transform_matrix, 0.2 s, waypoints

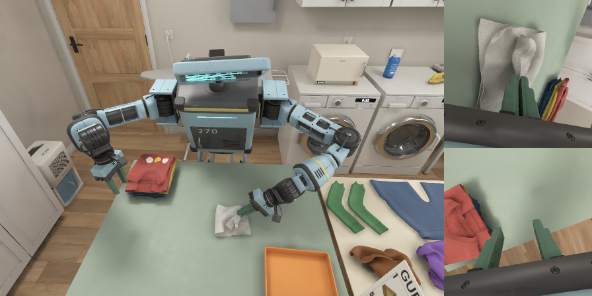R 490 -323 209, 3 14 -99, 98 -18 1, 44. L 461 116 46, 10 -80 -59, 3 -59 80, 2. Base. Camera 1083 93 869, -78 -6 -62, -7 100 -1
right matrix: 0.179 0.983 0.031 0.490 0.974 -0.182 0.137 -0.323 0.140 0.005 -0.990 0.209; gripper: 0.044
left matrix: 0.995 0.026 0.097 0.461 0.094 -0.594 -0.799 0.116 0.037 0.804 -0.593 0.046; gripper: 0.002
base: 0.000 0.000 0.000

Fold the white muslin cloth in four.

left matrix: 0.995 0.025 0.100 0.462 0.095 -0.592 -0.800 0.116 0.039 0.806 -0.591 0.046; gripper: 0.000
